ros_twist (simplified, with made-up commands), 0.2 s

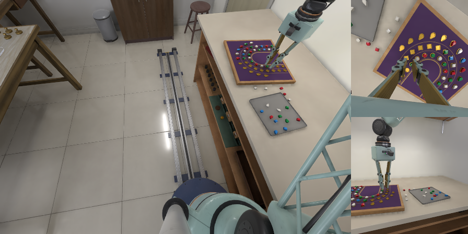R 880 85 71, 1 0 -100, 50 87 0, 20. Base. Camera 36 242 625, 41 23 -88, 50 -87 0

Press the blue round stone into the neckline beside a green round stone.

twist: {linear: {x: -0.193, y: -0.030, z: 0.009}, angular: {x: 0.00, y: -0.02, z: -0.09}}
gripper: {position: 0.020}
cmd_vel: {linear: {x: 0.000, y: 0.000}, angular: {z: 0.00}}
